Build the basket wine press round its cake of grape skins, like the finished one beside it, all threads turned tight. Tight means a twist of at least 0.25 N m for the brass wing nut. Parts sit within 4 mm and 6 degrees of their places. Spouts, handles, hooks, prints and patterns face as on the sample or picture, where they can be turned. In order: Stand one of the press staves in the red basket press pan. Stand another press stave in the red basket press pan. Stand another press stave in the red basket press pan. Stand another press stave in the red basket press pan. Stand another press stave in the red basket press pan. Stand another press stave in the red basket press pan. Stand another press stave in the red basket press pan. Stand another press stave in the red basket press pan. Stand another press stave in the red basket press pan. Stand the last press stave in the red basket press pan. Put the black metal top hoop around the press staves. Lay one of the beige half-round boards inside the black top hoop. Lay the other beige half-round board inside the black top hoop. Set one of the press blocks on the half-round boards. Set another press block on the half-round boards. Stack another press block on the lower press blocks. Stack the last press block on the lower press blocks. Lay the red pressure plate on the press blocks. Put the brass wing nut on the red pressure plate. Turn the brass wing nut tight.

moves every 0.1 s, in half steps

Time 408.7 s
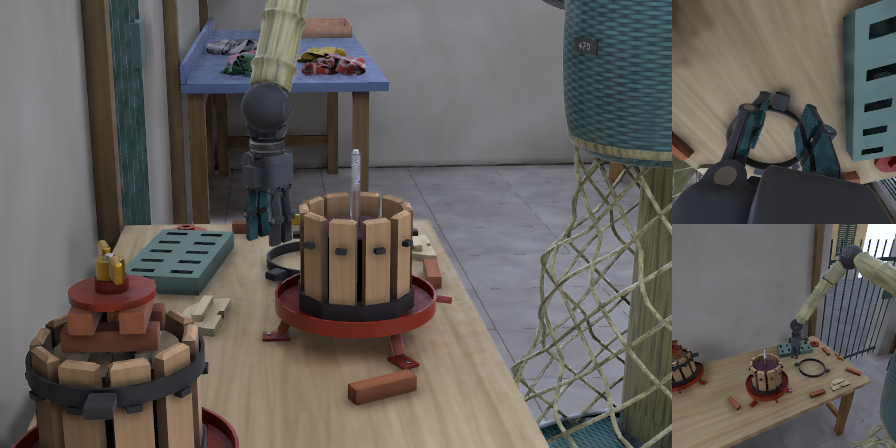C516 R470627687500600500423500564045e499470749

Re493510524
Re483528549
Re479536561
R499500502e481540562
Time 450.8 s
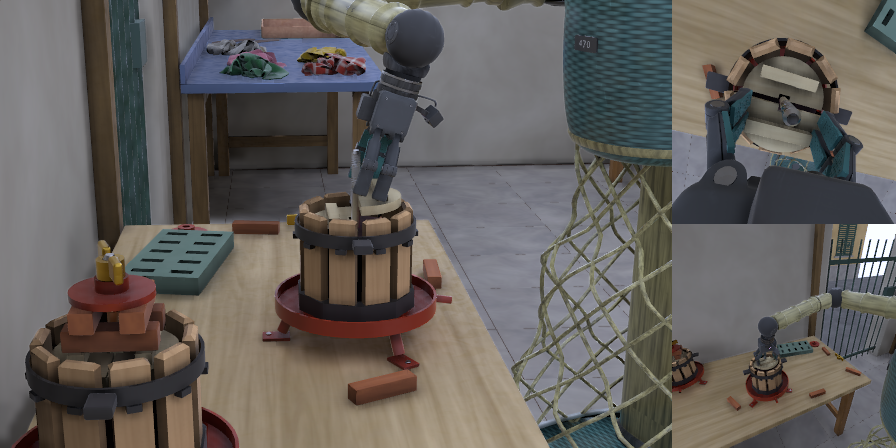C516 R514588623470596498494500600087e493523739

R500534500
R501532498
R500530500
R500522500
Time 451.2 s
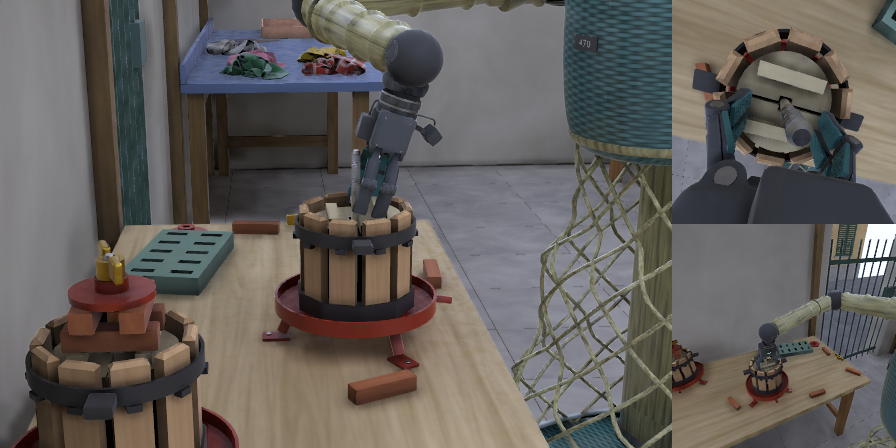C516 R513595623470595498493500600087e493526738

R502516501
R502508501
hold
R500500500
Re501506498
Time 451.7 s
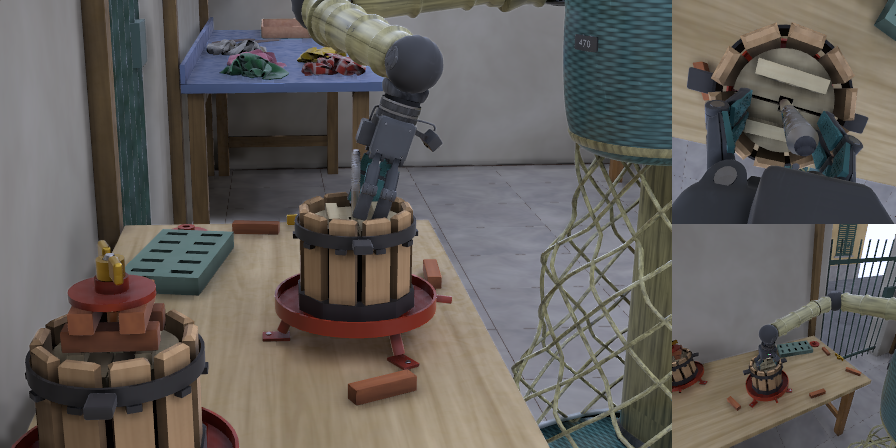C516 R514596623470595498494500600087e493527738

hold
hold
R501500498500500500510
R501500498500500500506
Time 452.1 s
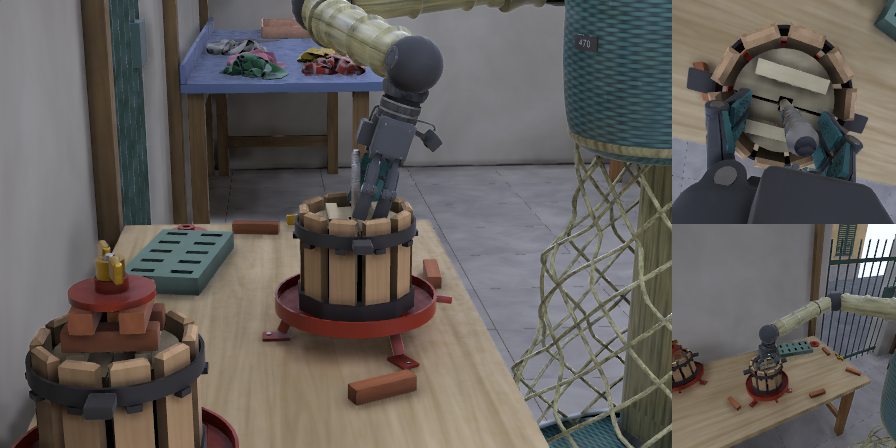C516 R514596623470595498494500600090e494528738

hold
hold
R500496500
R500478500
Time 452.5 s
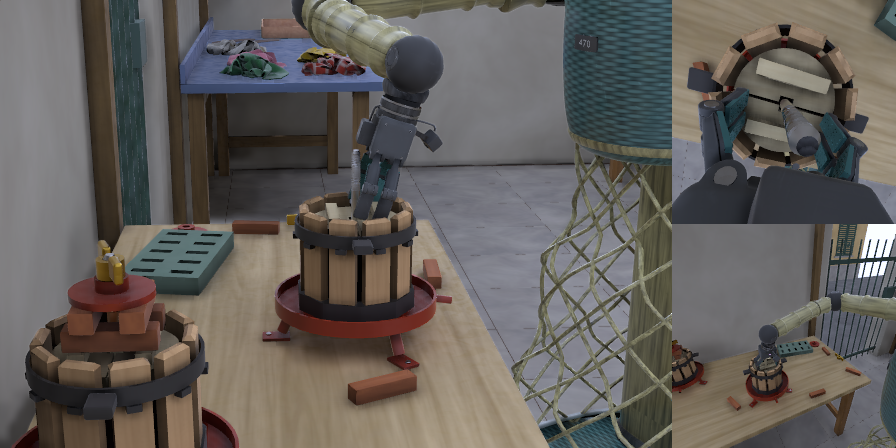C516 R514596623470595498494500600093e494528738

R501460498e498482499
R507450493501498498500e500480493
R519452484500496497494e502480487
R542462458501494496500e511482456
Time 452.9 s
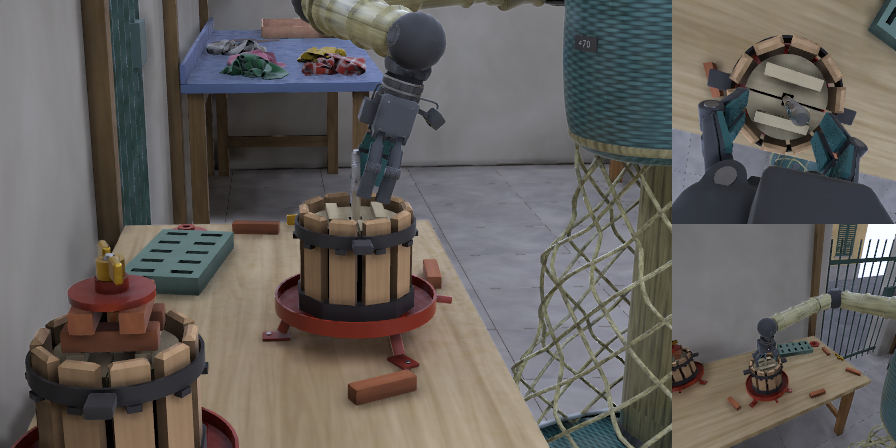C516 R515587621471596498492500600093e493523737

R563478434502490494481e521498432
R567490415501488491500e529502417
R558496407501486491486e535508412
R535500402502484490500e537508416
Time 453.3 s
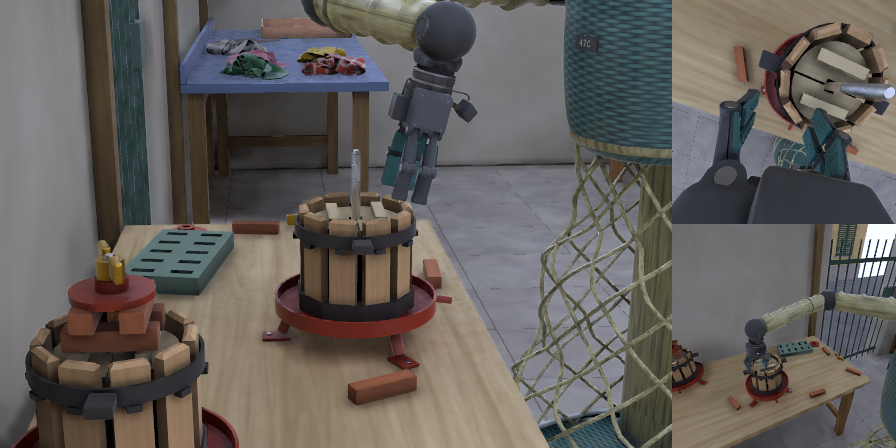C516 R528584604477597497484499599063e499523720

R511500400501484488494e538506422
R496500422499488492500e529506445
R491500450499492494500e519502467
R492500477e509500484
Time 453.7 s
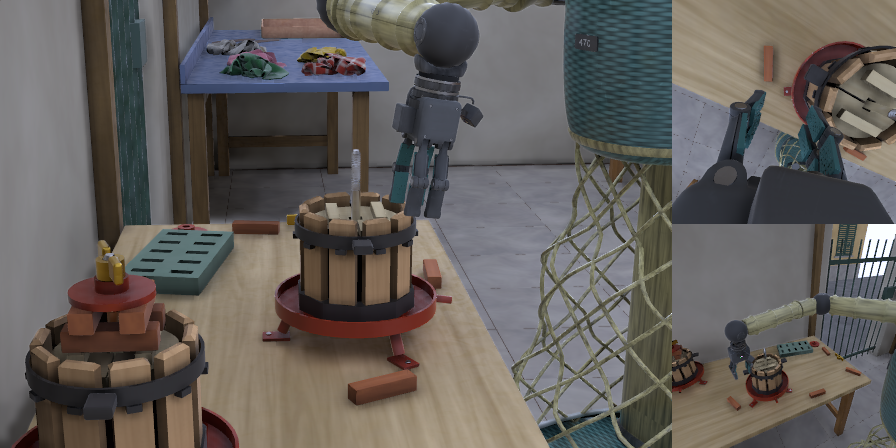C516 R529584587484599496475499597057e506524706

R493498493e502504497
Re500504500
hold
hold
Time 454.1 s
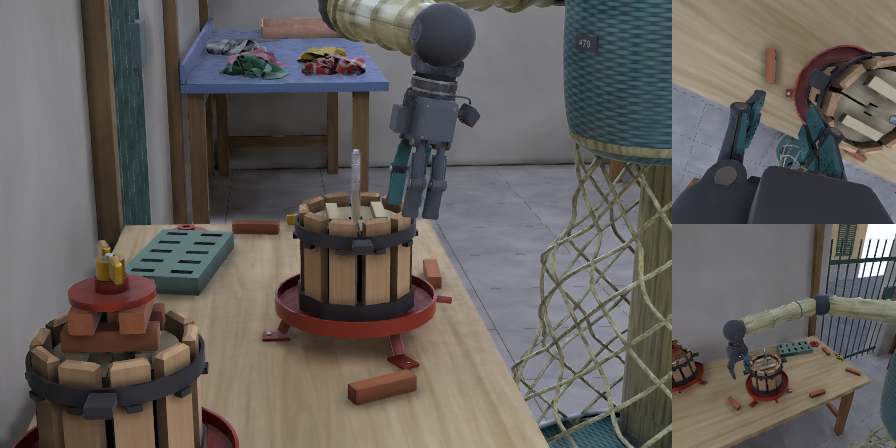C516 R529584586484599496474500597057e507525706

Re497462500
hold
hold
R503500500
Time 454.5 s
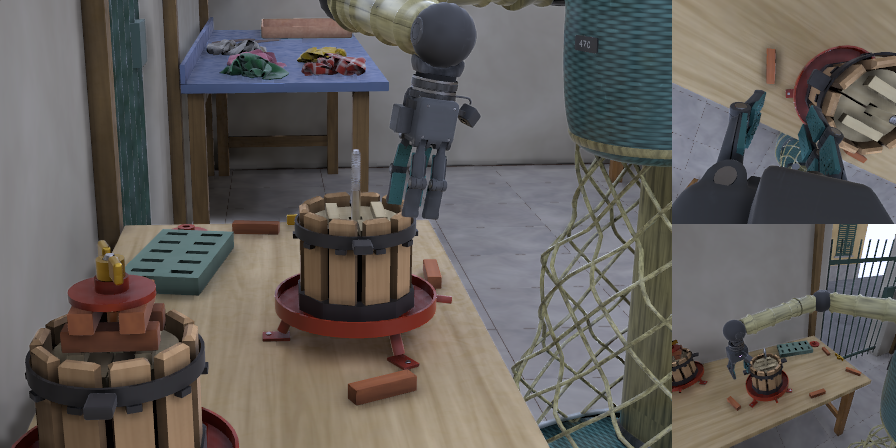C516 R529584586484599496474500597057e506520706

hold
hold
hold
R500498500
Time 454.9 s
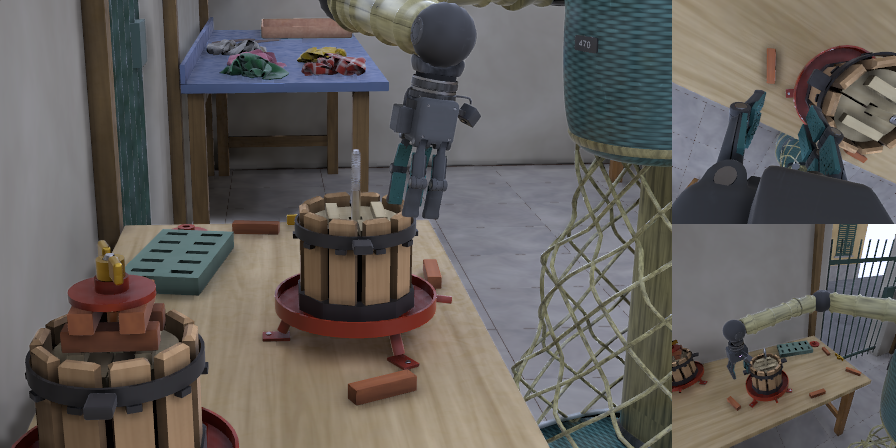C516 R529583586484599496474500597057e506520706

R500498500
R501498498
Re511376488
R503498500500498500500e543258467
Re591218444
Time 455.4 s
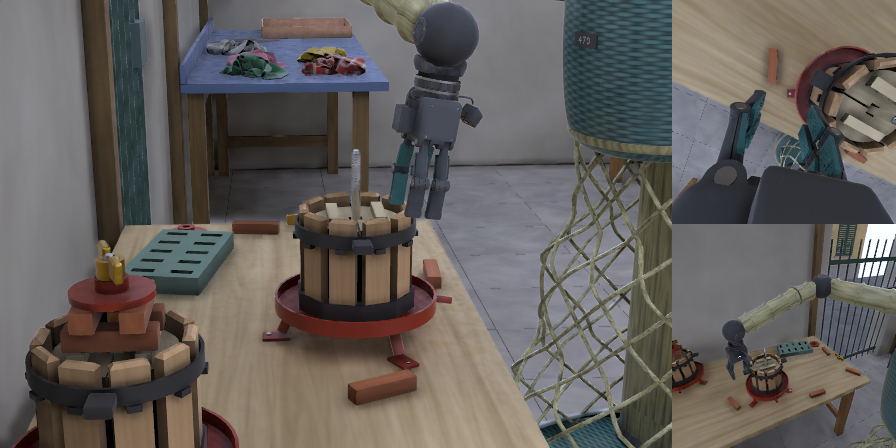C516 R530585586484599496473500596057e509500702

Re606268443
Re599314453
Re580380463
Re540448482
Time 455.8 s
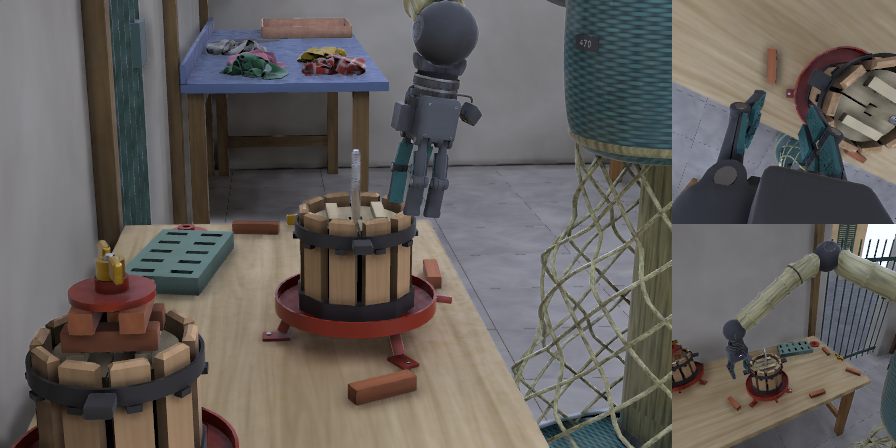C516 R529583587484599496474500597057e526466693

hold
hold
hold
hold
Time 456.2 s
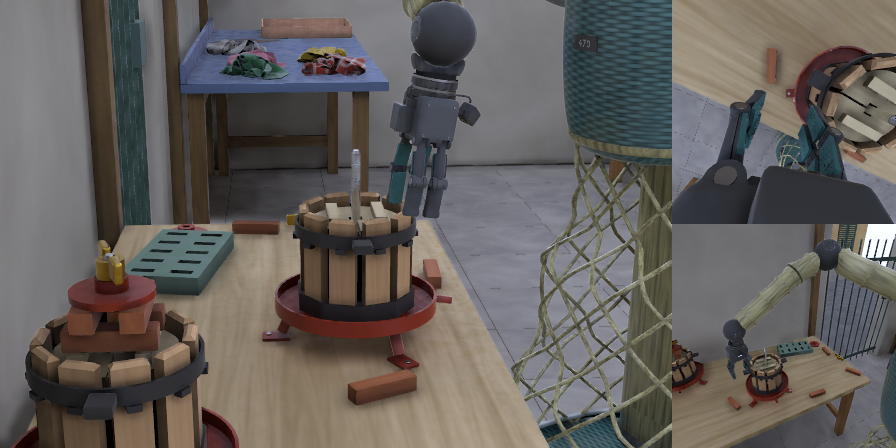C516 R529584587484599496474500597057e528465692

R501502498
R497522493498498499500
R495546487500496497494
R495576479502490494500e487570476
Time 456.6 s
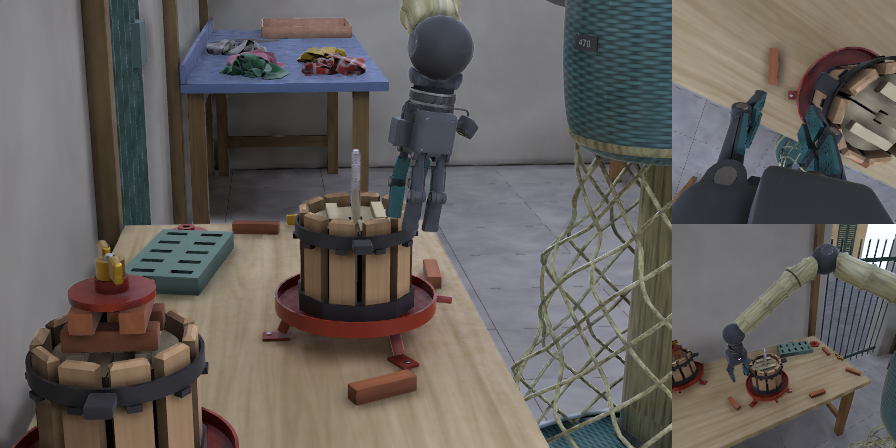C516 R528590585486599496472500596051e527469691

R492600473504486491489e482600473
R489616470504482488500e485616470
R488620472504480488500e492620470
R491616474502482490500e498620472
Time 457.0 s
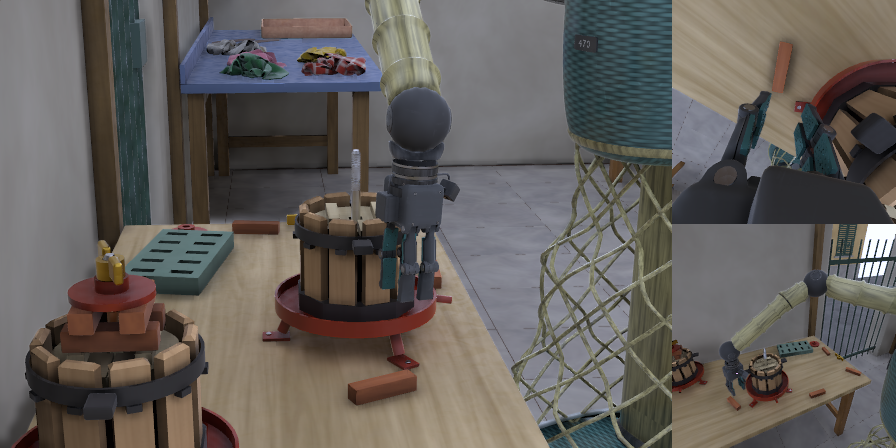C516 R526615578496600498459500591044e524492684

R494606477503484492500e506612475
R496580485502488494500e507582483
R499554492e506554487
R501524496500498500500
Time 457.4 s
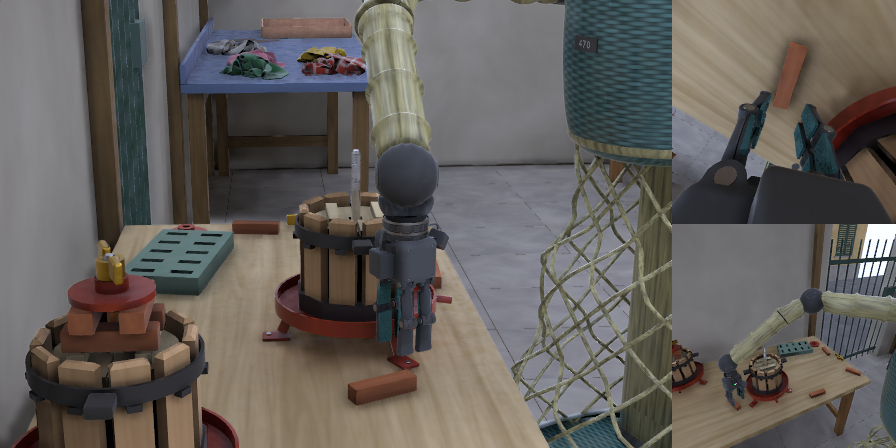C516 R525631575500600500453500588044e526511680

R501506498
hold
hold
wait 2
R503520500
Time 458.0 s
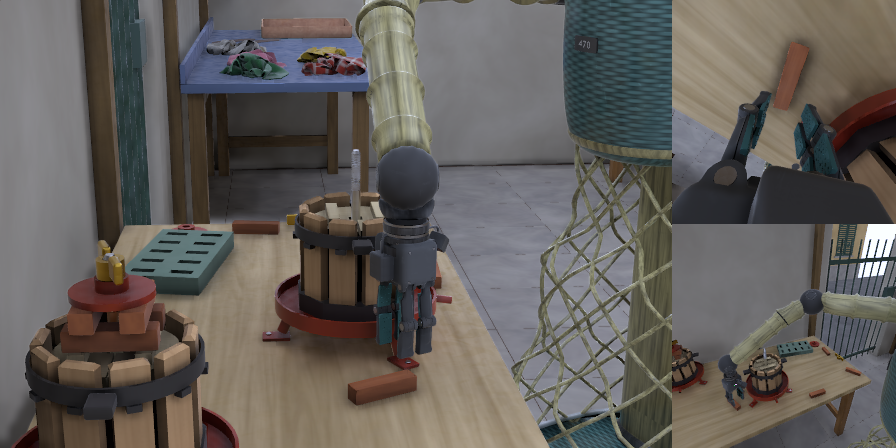C516 R525631575500600500453500588044e526512680

R507540497
R507552497
R501550498
R502542501
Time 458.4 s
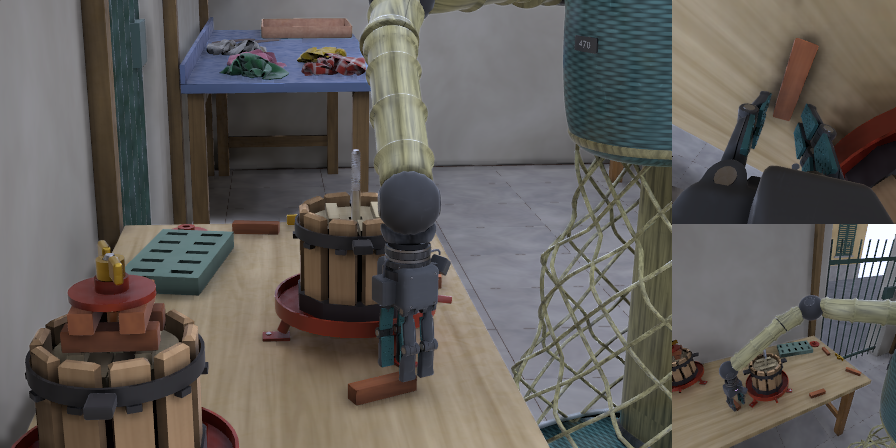C516 R526641575500600500453500588044e528519677

R500530500
R499516502e498520503
Re496510502
R500500500
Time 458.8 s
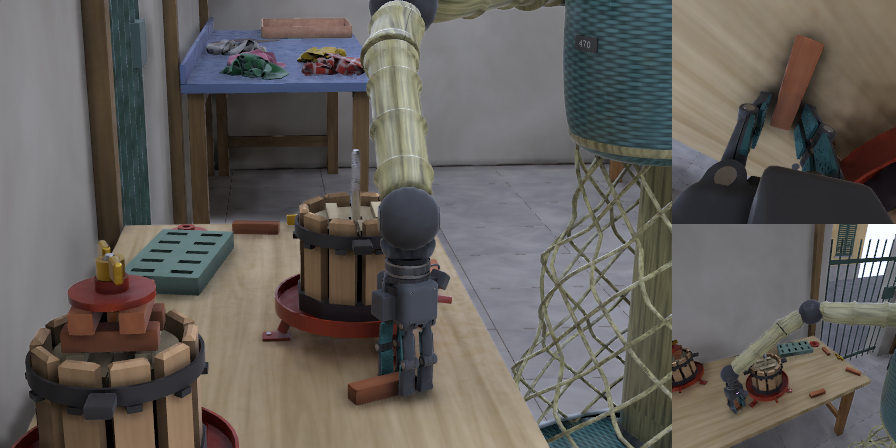C516 R526645575500600500453500588044e529523677

R503500500500500500460
R500500500500500500460
R500500500500500500462
hold
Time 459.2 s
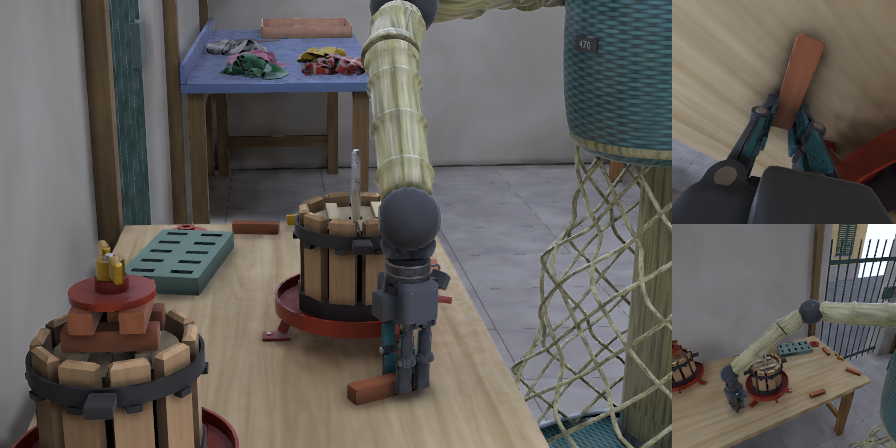C516 R526645575500600500453500588025e529523677

hold
hold
R500478500
R500454500
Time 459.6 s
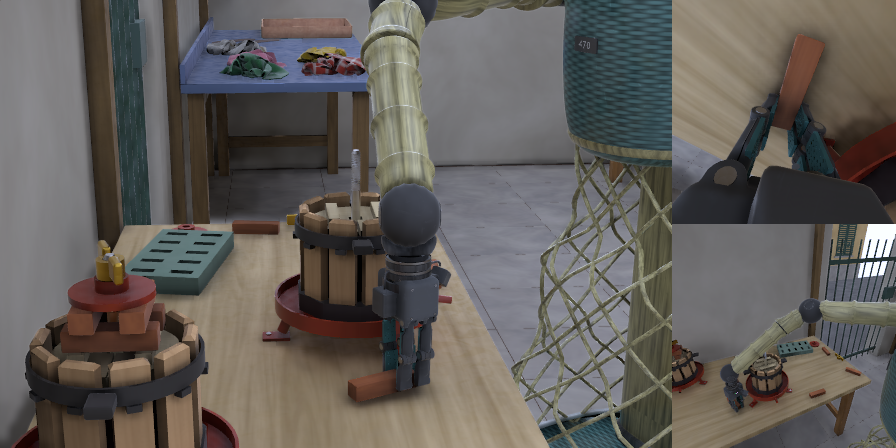C516 R526642575500600500453500588025e529522677

R500422500500504500500
R502402501500508500500e485428514
R500384500500512500500e486418517
R500380503501516498500e489416519
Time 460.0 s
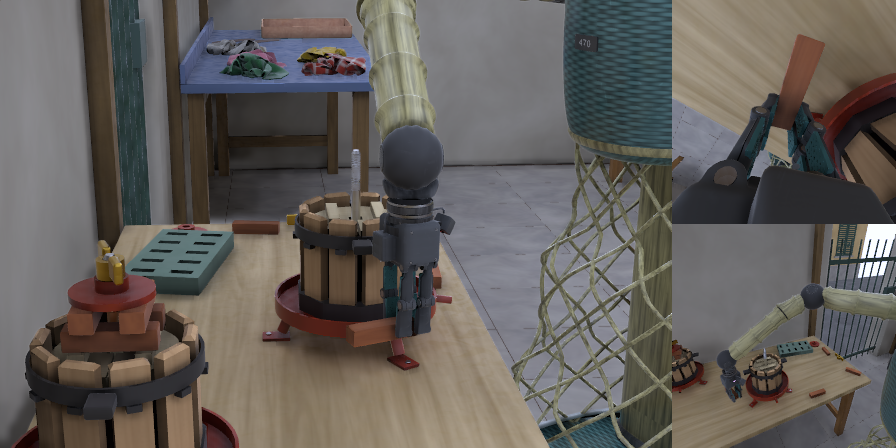C516 R526620575499600499459500591025e526506680

R501378506501518498500e491414523
R499382512501518498500e491414530
R498390520500518500500e490418532
R497402532501518498500
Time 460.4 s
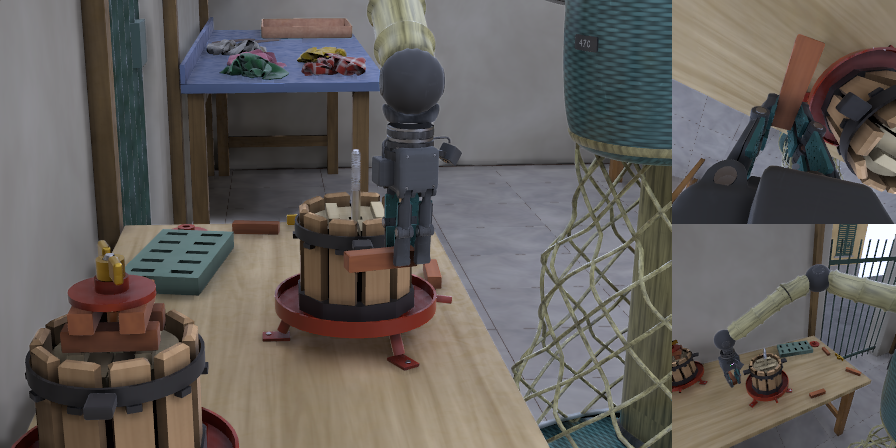C516 R526596578499600499472500596025e524487686

R496416544501516498500
R494430554501514498500
R493446566501514498500e477440560
R492460577501514498500e475446568
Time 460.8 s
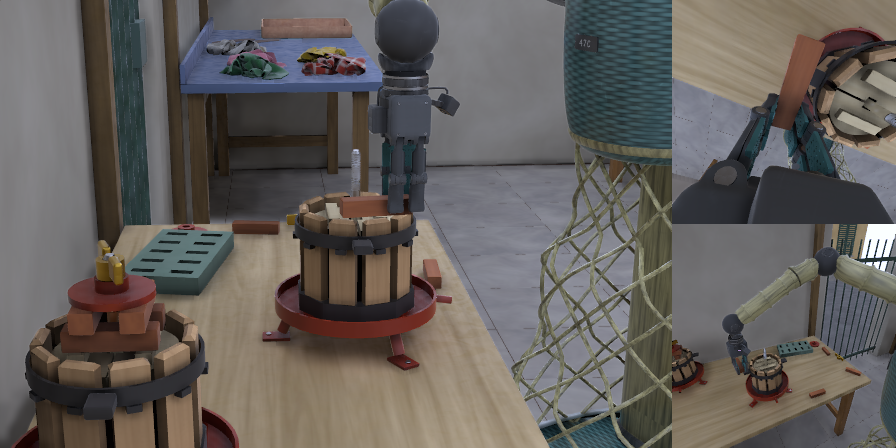C516 R525582591500600499482501598025e520472697

R489472592500514500500e473446576
R488482601500514500500e473450581
R489492595501512498500
R491506579501508498500
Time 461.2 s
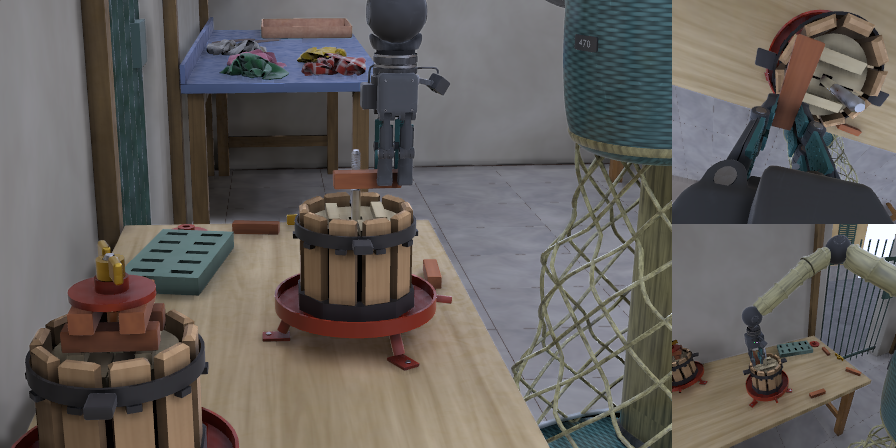C516 R522579611500600499492501600025e515461714

R494522547503504500500
R499528519503502500500
R499520504
hold
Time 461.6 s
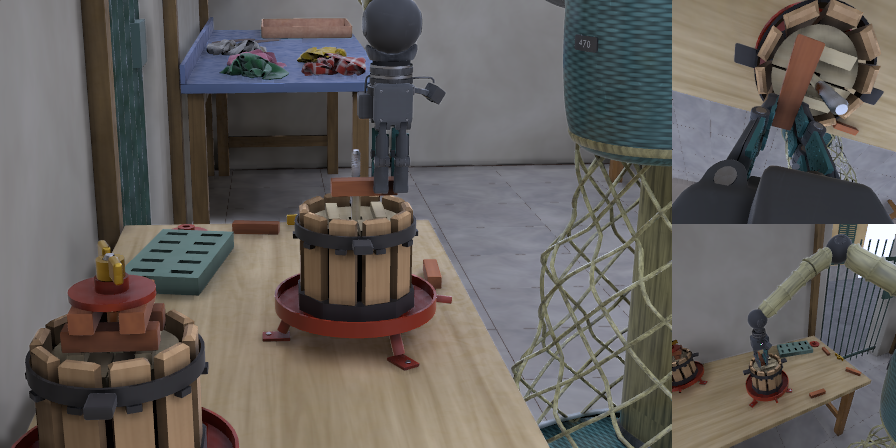C516 R521583615500600500493500600025e514460717

R502500501
hold
hold
hold
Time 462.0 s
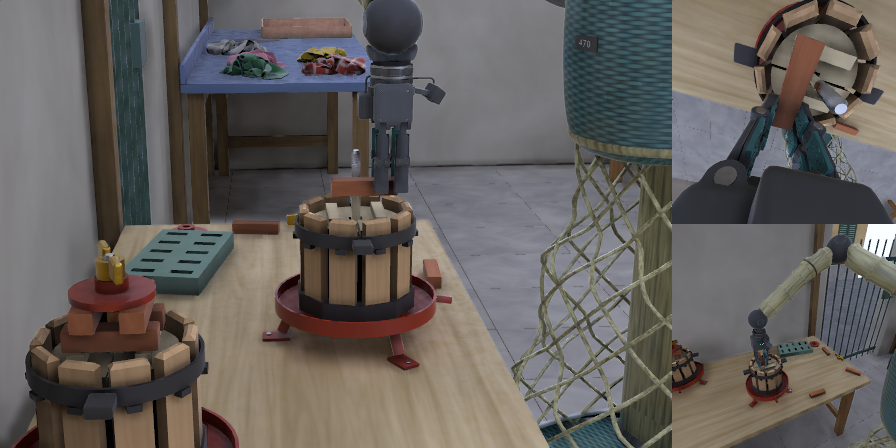C516 R521584616500600500493500600025e514460717

R492512504e491512506
R486524510e485522507
R487530508e489520502
R492530504
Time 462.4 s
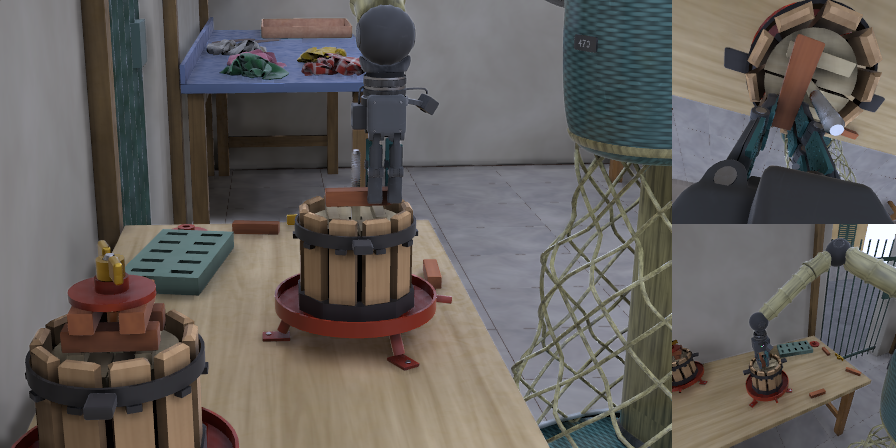C516 R519589617500600500493500600025e512463717

R499526502
R500518500
R500508500
R500502500
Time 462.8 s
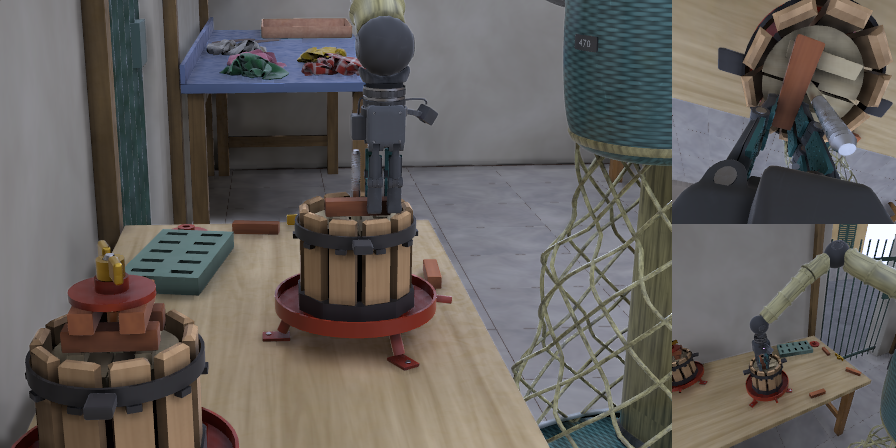C516 R519592617500600500493500600025e512465716

hold
R500502500
R500502500500500500510
R500502500500500500509
hold
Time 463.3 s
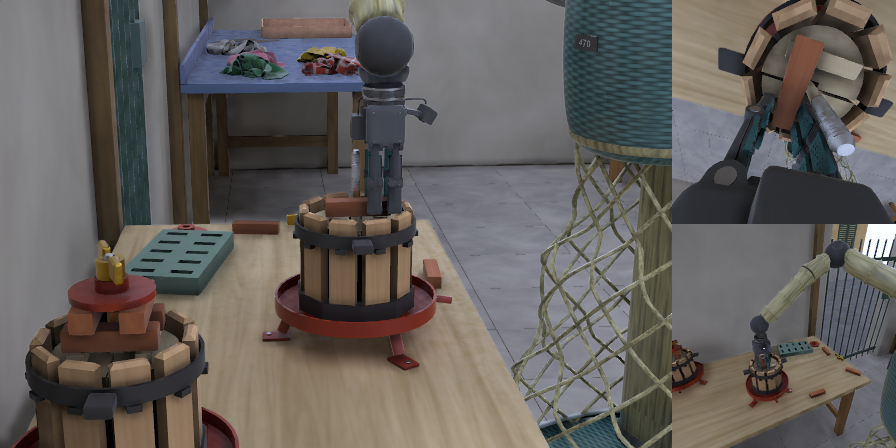C516 R519592617500600499493501600034e511465716

hold
R500498500
R500480500
R500454500e505476513
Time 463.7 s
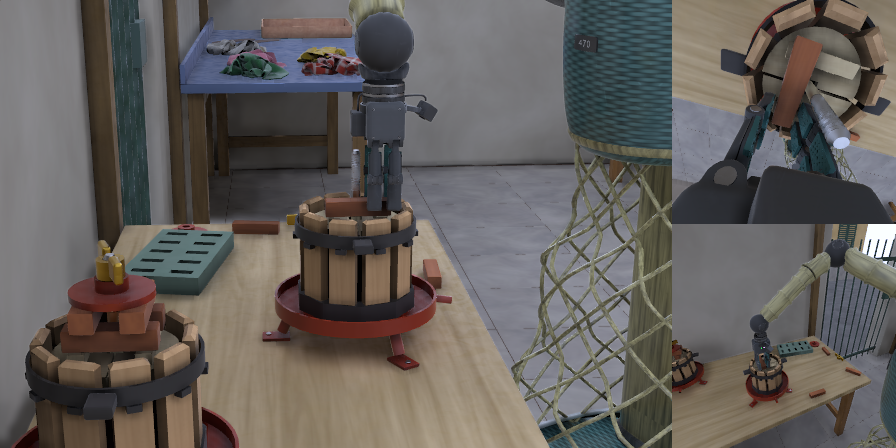C516 R519589617500600499493501600034e512464717

R499424504e505462528
R497408515500502500500e507452539
R494410525e507448546
R491426538e502456553
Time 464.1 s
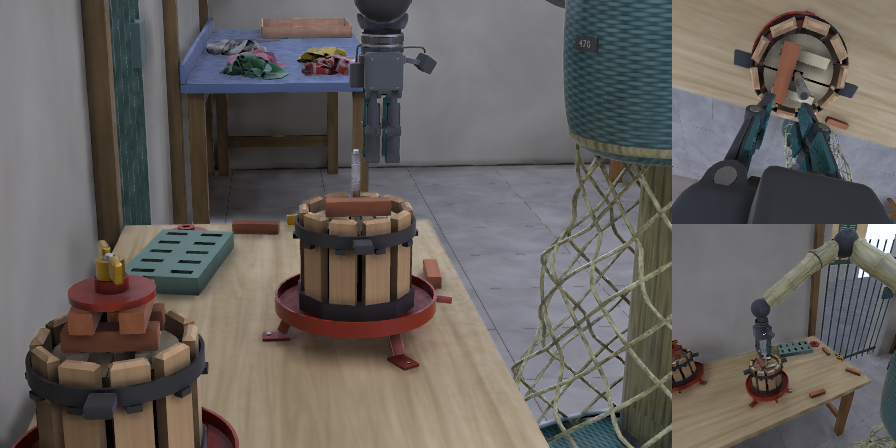C516 R518571621500600499494501600034e513454725

R486446551e497464559
R482466563501502498503e494472564
R482488575e489482568
R479506583500502500504e487488571
